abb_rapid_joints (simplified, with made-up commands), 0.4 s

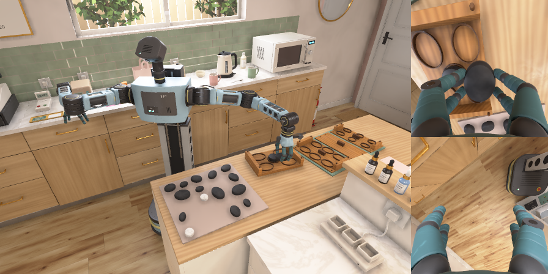R joints 98 26 85 116 83 89 -52, 78 -590 182, 0 0 -100, 0 100 0, 112, tips 19 -66 131, 19 66 131, -19 66 131, -19 -66 131. L joints 114 118 -108 79 -100 91 -21, 208 694 98, 1 -1 -100, 96 27 0, 43, tips 19 30 131, 19 -30 131, -19 -30 131, -19 31 131. Torso joints 682. Base. Camera 1317 476 916, -83 -15 -54, -15 99 -4
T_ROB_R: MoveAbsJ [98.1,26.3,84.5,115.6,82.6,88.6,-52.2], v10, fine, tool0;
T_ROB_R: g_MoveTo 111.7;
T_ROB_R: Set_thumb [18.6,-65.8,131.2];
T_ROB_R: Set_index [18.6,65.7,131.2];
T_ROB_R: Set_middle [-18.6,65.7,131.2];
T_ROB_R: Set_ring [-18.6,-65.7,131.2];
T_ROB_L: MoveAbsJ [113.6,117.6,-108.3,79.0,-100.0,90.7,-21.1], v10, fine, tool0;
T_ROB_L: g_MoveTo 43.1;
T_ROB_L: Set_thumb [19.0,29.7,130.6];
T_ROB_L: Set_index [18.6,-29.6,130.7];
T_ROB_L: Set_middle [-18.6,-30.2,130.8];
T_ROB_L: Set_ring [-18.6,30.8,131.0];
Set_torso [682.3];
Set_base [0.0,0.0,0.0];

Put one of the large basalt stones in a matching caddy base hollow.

T_ROB_R: MoveAbsJ [98.0,26.3,84.6,115.6,82.6,88.6,-52.2], v10, fine, tool0;
T_ROB_L: MoveAbsJ [113.8,116.1,-111.9,64.0,-98.8,85.3,-24.5], v200, fine, tool0;
T_ROB_L: g_MoveTo 28.6;
T_ROB_L: Set_thumb [18.1,16.9,127.4];
T_ROB_L: Set_index [18.6,-9.4,125.1];
T_ROB_L: Set_middle [-18.6,-7.9,124.9];
T_ROB_L: Set_ring [-18.6,10.0,125.5];
Set_base [0.0,0.1,0.0];
